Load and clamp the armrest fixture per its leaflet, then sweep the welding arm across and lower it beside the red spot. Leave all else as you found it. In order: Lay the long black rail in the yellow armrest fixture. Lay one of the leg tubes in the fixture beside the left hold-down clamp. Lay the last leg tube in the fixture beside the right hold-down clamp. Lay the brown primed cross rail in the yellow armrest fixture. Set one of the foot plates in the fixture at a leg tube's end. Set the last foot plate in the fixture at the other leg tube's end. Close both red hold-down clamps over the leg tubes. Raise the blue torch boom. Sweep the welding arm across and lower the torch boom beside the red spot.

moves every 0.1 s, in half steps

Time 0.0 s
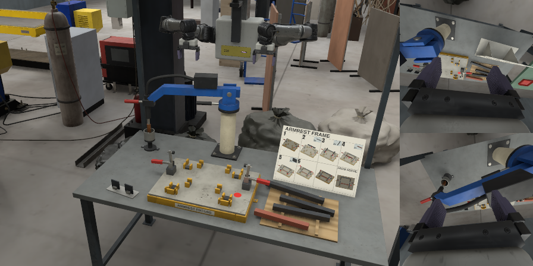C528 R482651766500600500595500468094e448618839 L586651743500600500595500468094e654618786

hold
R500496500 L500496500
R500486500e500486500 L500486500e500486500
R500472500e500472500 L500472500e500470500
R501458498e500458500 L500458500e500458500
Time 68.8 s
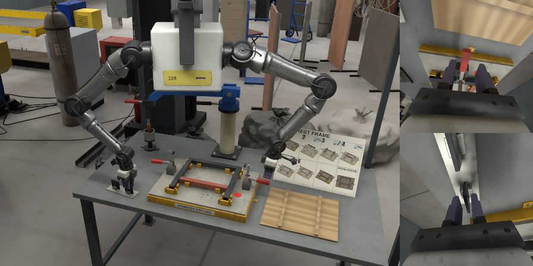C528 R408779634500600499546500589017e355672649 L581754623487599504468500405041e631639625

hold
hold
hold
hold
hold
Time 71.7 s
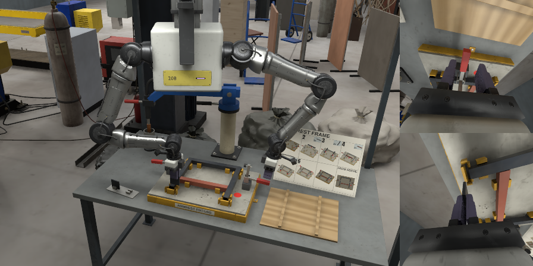C528 R469752616500600500540500592005e388694622 L581754623487599504468500405041e631639625

R607500467500496500500e602528465
R606500469500496500500
R604498468
R605498466501496498500
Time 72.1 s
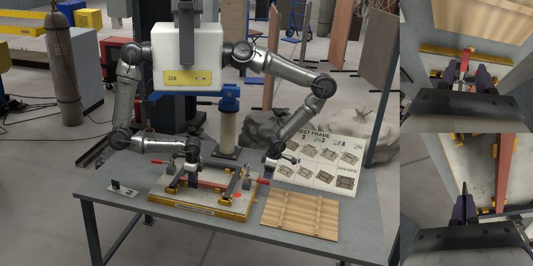C528 R491752609500600500537500593005e410699615 L581754623487599504468500405041e631639625

R607498467
R604498468498496499500
R601500469498496499500
R596502471500496500500
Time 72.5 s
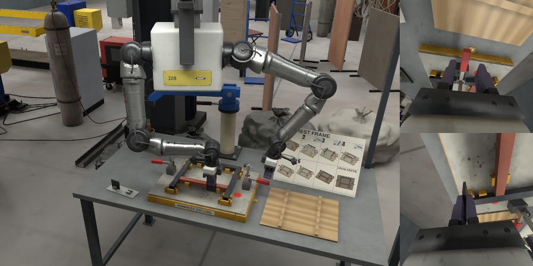C528 R515753601500600500534500594005e431699611 L582754623487599504468500405041e631639625

R585504474500496500500
R570508478
R546514485
R523516494
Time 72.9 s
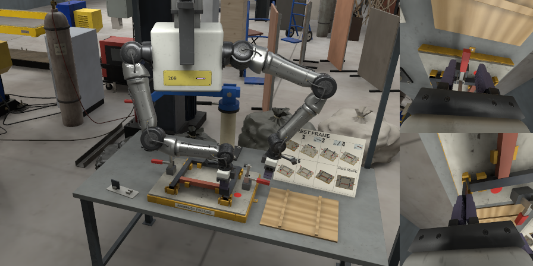C528 R528755597500600500533500594005e447696609 L582754623487599504468500405041e631639625

hold
R500502500
hold
hold
Re498494486
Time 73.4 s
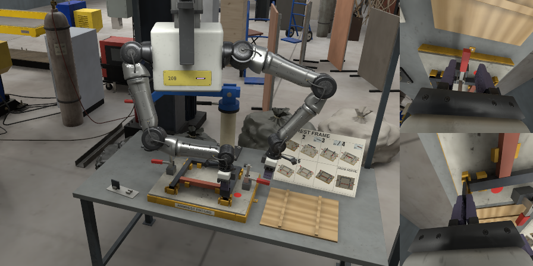C528 R528756597500600500533500594005e448695610 L581754623487599504468500405041e631639625

Re499486468
R501500498e501480455
Re502476452
Re504474453
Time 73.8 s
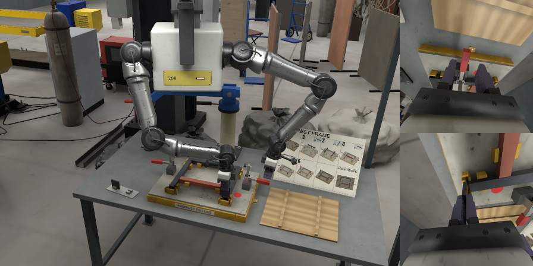C528 R528756597500600500533500594005e448692602 L581754623487599504468500405041e631639625

R500504500
R502512501501498498500
R502518505
R501518503
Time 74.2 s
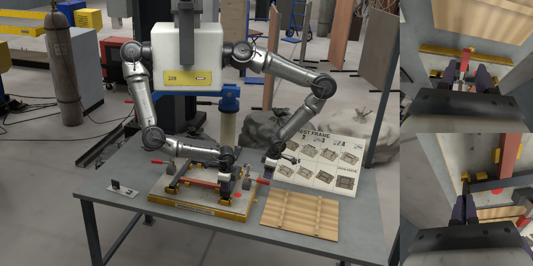C528 R528758597501600500532499595005e449690599 L581754623487599504468500405041e631639625

R501518503
R501518503e508498502
R501520503
R501520498
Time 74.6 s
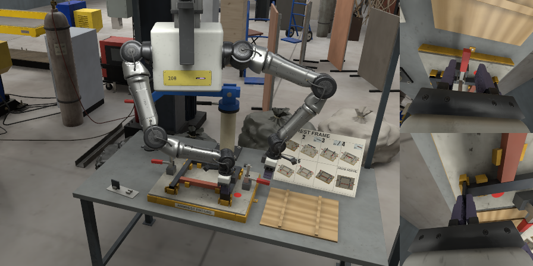C528 R529762598501600500532500595005e451690600 L582754623487599504468500405041e631639625

R500522500
R500522500
R500522500
R500518500
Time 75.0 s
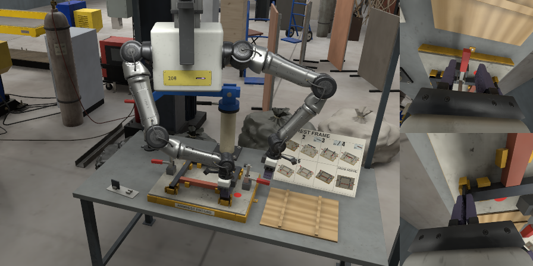C528 R529766598501600500532499595005e452691602 L581754623487599504468500405041e631639625

R500512500
R500504500
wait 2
R498500499500500500515
hold
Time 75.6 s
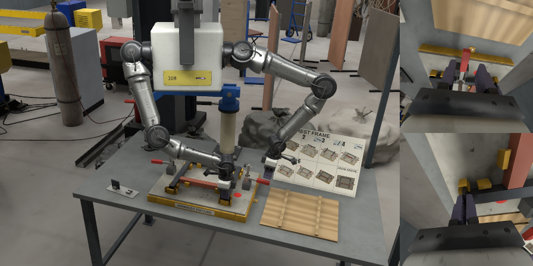C528 R529768598501600500532499595005e453691603 L581754623487599504468500405041e631639625

hold
R500500500
hold
hold
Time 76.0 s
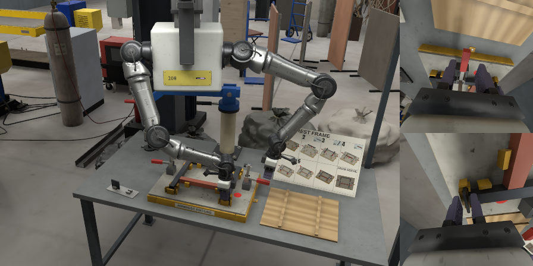C528 R529768598501600500532499595020e453691603 L581754623487599504468500405041e631639625

R500496500
R500484500
R496468500
R487452504
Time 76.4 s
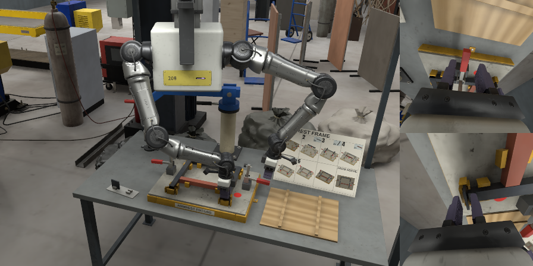C528 R528765598501600500532500595020e451691601 L582754623487599504468500405041e631639625

R468446510500500500510
R435458521
R408474529e404510486
R391490536e394508492
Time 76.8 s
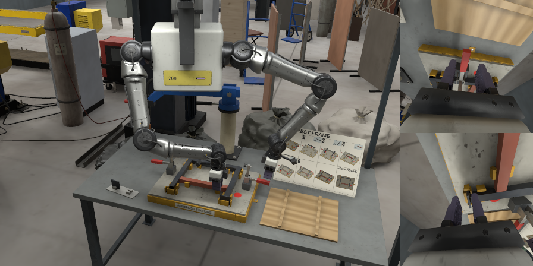C528 R517756602501600500532500595028e436692598 L582754623487599504468500405041e631639625

R390496538
R390502538
R390502538
R390502535
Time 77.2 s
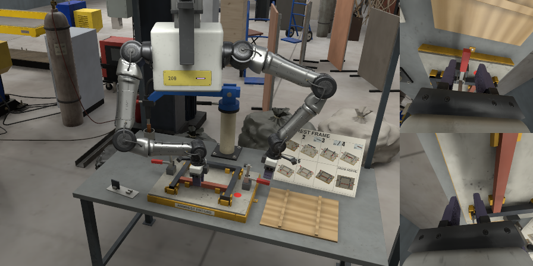C528 R494756610501600500532500595030e414693600 L582754623487599504468500405041e631639625

R390502535499502502500e399486518
R390502538e400480518
R393502537
R393502537502500501500
